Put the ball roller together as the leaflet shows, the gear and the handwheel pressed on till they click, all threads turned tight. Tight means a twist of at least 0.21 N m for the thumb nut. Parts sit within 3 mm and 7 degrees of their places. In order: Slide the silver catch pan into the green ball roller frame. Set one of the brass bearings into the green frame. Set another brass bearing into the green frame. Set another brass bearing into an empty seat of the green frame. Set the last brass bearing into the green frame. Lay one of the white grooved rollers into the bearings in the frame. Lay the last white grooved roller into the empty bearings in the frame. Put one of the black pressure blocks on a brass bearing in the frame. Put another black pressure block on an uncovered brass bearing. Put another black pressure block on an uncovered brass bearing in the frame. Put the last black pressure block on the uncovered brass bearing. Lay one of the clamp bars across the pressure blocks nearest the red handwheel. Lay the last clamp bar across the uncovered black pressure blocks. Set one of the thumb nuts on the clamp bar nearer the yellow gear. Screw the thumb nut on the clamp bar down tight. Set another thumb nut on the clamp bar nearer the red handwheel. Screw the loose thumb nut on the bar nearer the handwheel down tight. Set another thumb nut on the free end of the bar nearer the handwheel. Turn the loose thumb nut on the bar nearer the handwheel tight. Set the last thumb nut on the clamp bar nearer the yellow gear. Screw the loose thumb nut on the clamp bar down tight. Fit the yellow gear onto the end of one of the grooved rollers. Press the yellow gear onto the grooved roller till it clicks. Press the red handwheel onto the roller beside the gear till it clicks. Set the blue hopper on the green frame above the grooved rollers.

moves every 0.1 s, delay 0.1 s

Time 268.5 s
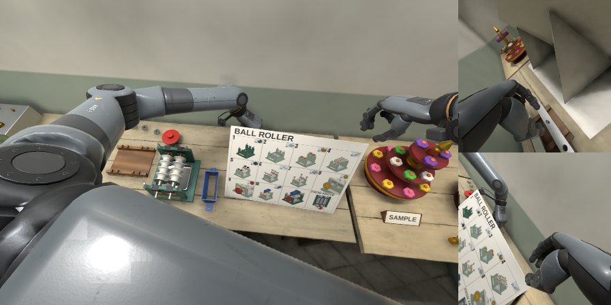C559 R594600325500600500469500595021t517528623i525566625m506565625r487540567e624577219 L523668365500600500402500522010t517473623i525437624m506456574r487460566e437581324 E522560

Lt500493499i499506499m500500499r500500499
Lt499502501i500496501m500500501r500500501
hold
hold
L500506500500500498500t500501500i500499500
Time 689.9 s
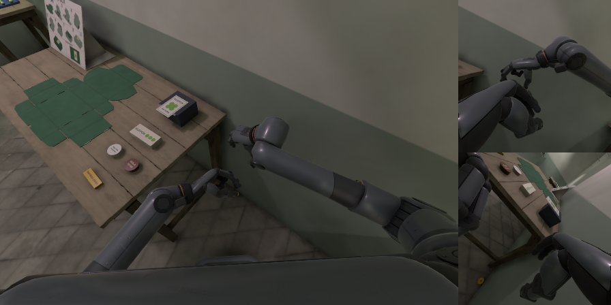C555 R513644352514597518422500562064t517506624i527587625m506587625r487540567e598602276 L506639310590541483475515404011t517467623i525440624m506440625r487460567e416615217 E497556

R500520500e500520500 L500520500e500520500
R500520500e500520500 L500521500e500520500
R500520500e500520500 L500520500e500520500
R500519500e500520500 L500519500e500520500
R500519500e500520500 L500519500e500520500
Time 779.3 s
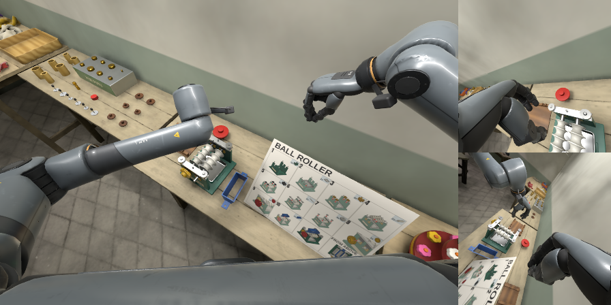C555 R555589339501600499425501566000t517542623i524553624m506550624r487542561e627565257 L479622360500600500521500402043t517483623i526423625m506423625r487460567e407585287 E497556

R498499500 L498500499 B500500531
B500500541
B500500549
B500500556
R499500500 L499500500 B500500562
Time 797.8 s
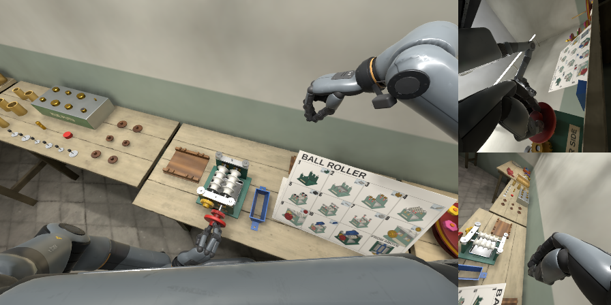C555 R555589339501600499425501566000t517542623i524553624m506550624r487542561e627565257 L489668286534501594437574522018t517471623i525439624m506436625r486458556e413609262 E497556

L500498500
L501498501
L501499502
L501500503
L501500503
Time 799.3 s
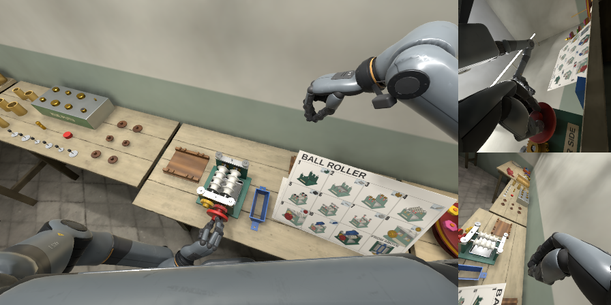C555 R555589339501600499425501566000t517542623i524553624m506550624r487542561e627565257 L491668291534501594437574522018t517471623i525439624m506436625r486458556e414609264 E497556

L501499502
L500500501
hold
hold
R499494500
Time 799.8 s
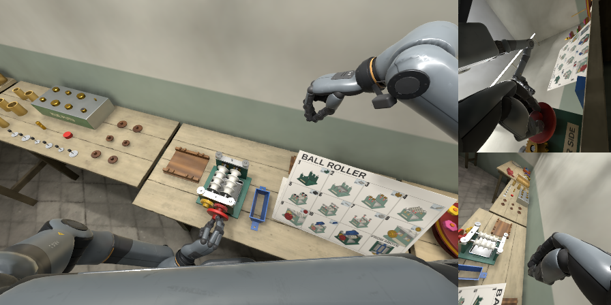C555 R555589339501600499425501566000t517542623i524553624m506550624r487542561e627565257 L491668291534501594437574522018t517472623i525439624m506436625r486458556e414609264 E497556

R498490499
R493494497500499500500
R487502495500498500500
R479512492500497500500
R474520490500496500500
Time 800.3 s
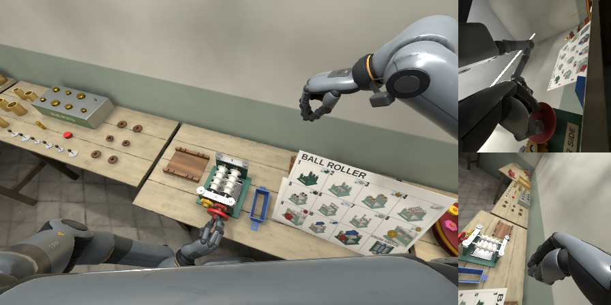C555 R549589337501600499423501564000t517542623i524553624m506550624r487542561e627564259 L491668291534501594437574522018t517472623i525439624m506436625r486458556e414609264 E497556

R476519491500496500500
R481515492500497500500
R483513493500498501500 Lt501478493m500513494
R484514494500498501500e488534506
R485514494501497500500e470572506
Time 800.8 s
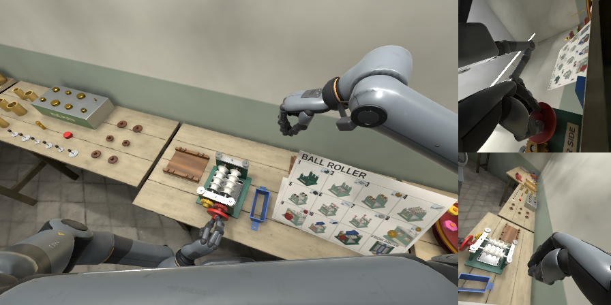C555 R538598332501600499420501559000t517542623i524553624m506550624r487542561e624572263 L491668291534501594437574522018t517472623i525439624m506436624r486458556e414609264 E497556

R486513494500498500500e452586503
R486512495500498500500e448571501
R486512494500498499500e455549499
R486512494499498499500e467531497
R483513493500497500500e477519496
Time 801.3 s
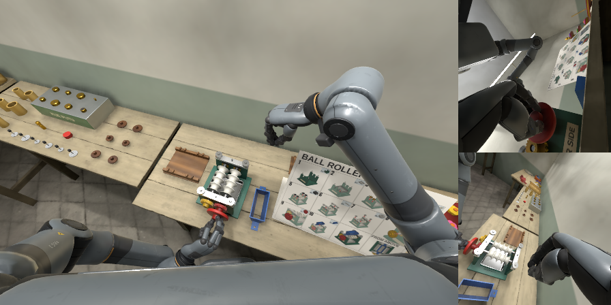C555 R529605329501600500417501555000t517542623i524553624m506550624r487542561e601606262 L491668291534501594437574522018t517472623i525439624m506436624r486458556e414609264 E497556

R474521490500496500500e485513494
R466528486500495500500e489510494
R463530485500494500500e491508495
R463530485500494500500e490508496
R463530486500494501500
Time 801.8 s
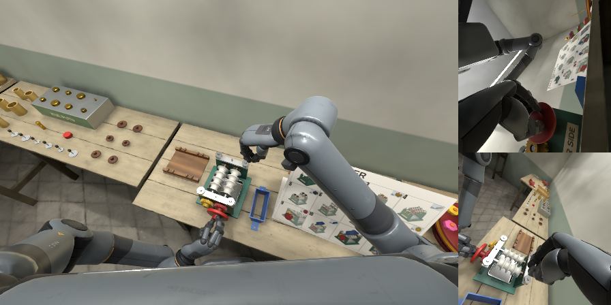C555 R513618322501600500412501548000t517542623i524553624m506550624r487542561e594611260 L491668291534501594437574522018t517472623i525439624m506436624r486458556e414609264 E497556

R463531486500494501500
R463531485500494500500
R463530485500495500500
R464529486500495501500
R466527487501495501500
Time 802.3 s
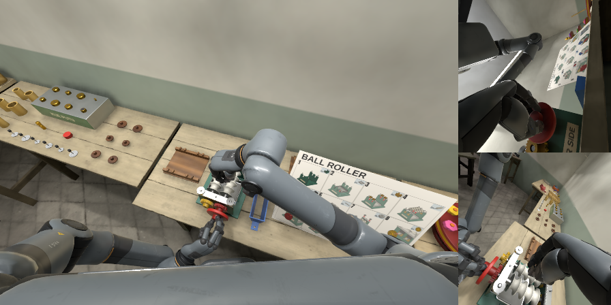C555 R490637312501600500407501537000t517542623i524553624m506550624r487542561e586615260 L491668291534501594437574522018t517472623i525439624m506436624r486458556e414609264 E497556

R473523489501495501500
R481520492500496501500
R490517496
R496513499
R499507499
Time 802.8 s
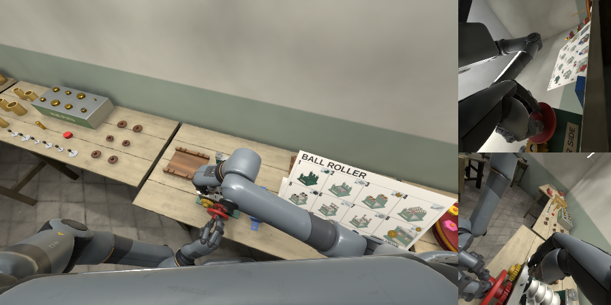C555 R483646309500600500405500533000t517542623i524553624m506550624r487542561e581617259 L491668291534501594437574522018t517472623i525439624m506436624r486458556e414609264 E497556

hold
R501500500
hold
hold
R500507503
R499513505500501500500
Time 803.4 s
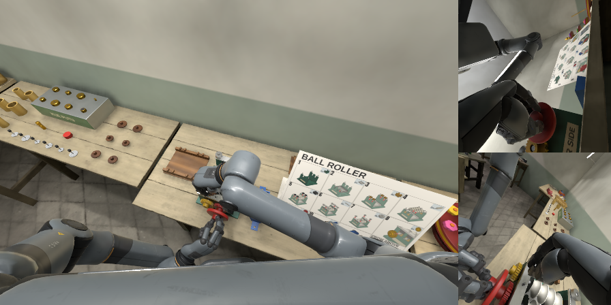C555 R483647310500600500406500533000t517542623i524553624m506550624r487542561e581617259 L491668291534501594437574522018t517472623i525439624m506436624r486458556e414609264 E497556

R499514503
R500512501
R500508500
R500505500
R501504499
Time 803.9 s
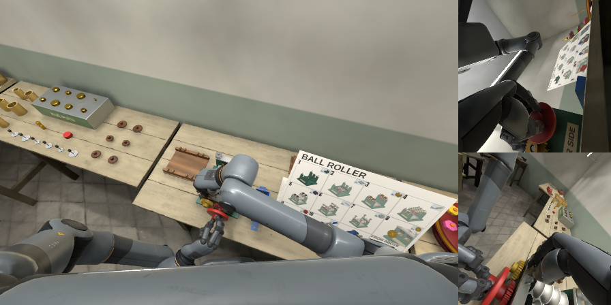C555 R482652311499600501406499533000t517542623i524553624m506550624r487542561e581617258 L491668292534501594437574522018t517472623i525439624m506436624r486458556e414609264 E497556

hold
R501503499499500499500
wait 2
R501504499
R501506500
R501508499
hold
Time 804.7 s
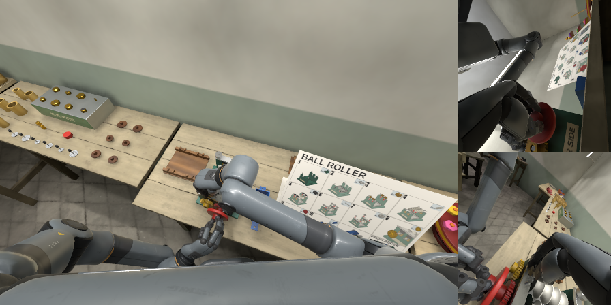C555 R482652311499600501406499533000t517542623i524553624m506549624r487542561e581618258 L491668292534501594437574522018t517472623i525439624m506436624r486458556e414609264 E497556

L500500501
hold
hold
R502508499 L501500503
R502510499 L501500505
L502499507
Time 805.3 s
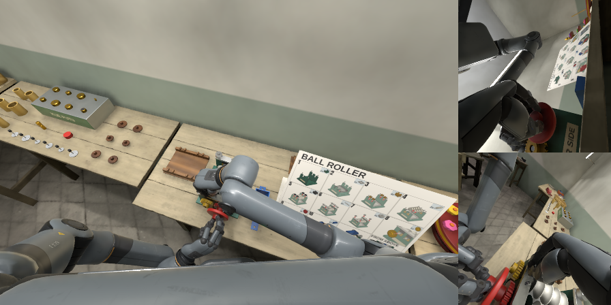C555 R482652311499600502406498534000t517541623i524553624m506548623r487542561e581618258 L491668292534501594437574522018t517472623i525439624m506436624r486458556e414609265 E497556

R502510499t501503499 L503499509
L503499511
R502511499 L504499513
Rm500502501 L504499515
L505499516t503477493m500511496
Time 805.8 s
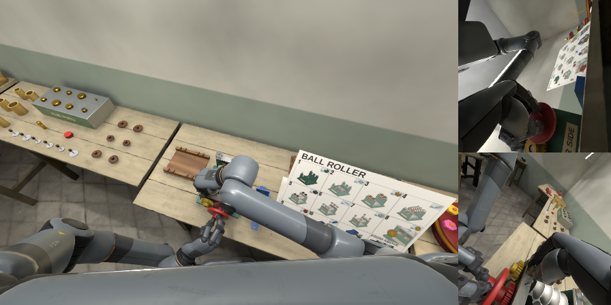C555 R482653312499600502406498534000t517541623i524553624m506548623r487542561e582618259 L492668293535502594437574522018t516472623i525440624m506437624r486458556e415609266 E497556

Ri500497500
hold
R502512499
hold
Ri500498499
hold
Rt500503498
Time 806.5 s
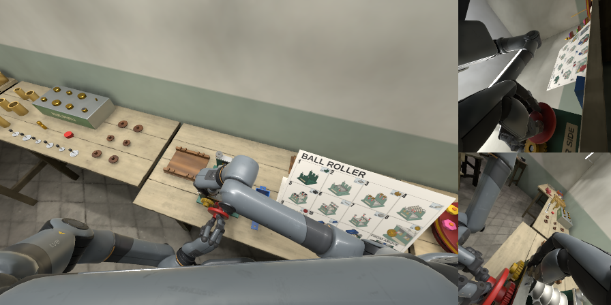C555 R482653312499600503406498534000t517541623i524552625m506548623r487542561e582618259 L492668293534502594437574522018t516472623i525440624m506437624r486458556e415609266 E497556

L504499513
L502499509
L501499505
L500499502
L499500500
L499500498
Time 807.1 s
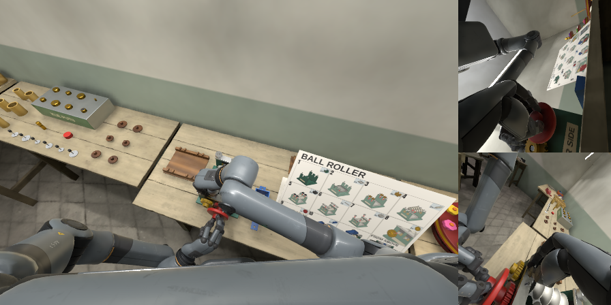C555 R482653311498600502406498533000t517540623i524552625m506547622r487542561e581618258 L491668292534501594436574522018t517472623i525439624m506436624r486458556e414609264 E497556

L499500497
L498500497
Rt501503499
hold
hold
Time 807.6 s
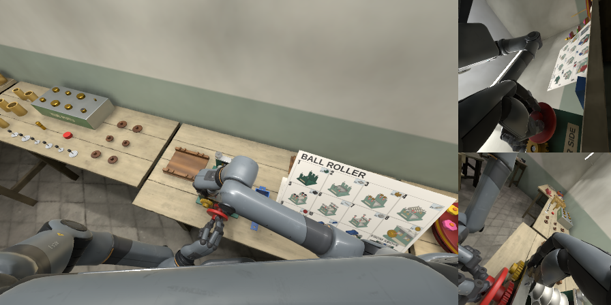C555 R482653311498600502406498533000t517540623i524552625m506547622r487542561e581618258 L491668291534501594437574522018t517472623i525439624m506436625r486458556e414609264 E497556

R503505499
R503498499
R501491500
R499484500
R499483499
R500487499 Lt501478492i499510496m500512495
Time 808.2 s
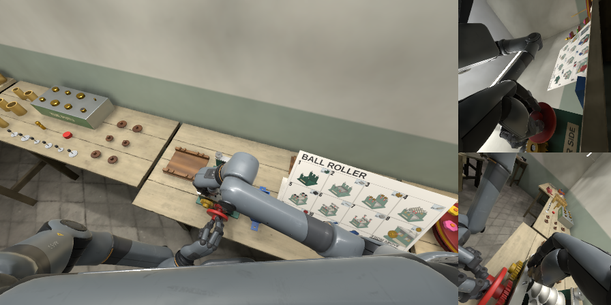C555 R482647311500600500406500534000t517540623i524552625m506550624r487542561e581617259 L491668291534501594437574522018t517472624i525439624m506436625r486458556e414609263 E497556

R500493500
Rm500499500
hold
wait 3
R499500498t500504499
hold
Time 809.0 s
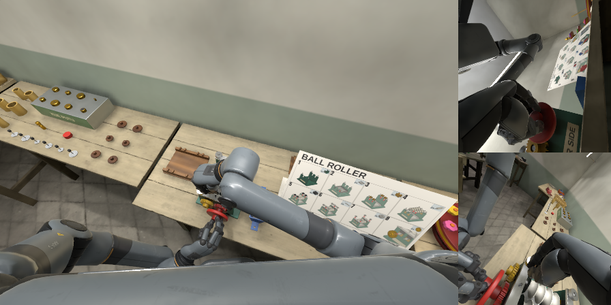C555 R482645311500600500406500534000t517540623i524552625m506549624r487542561e581617260 L491668291534501594437574522018t517472623i525439624m506436625r486458556e414609263 E497556

hold
hold
R501494500t501503499 L500500499t500488497i500505499m500506498
R502488499 Lt501500500i500501500m500501500
R507489498t501501500i500500499m500502500r500499502 Lt500501500i500499500m500499500
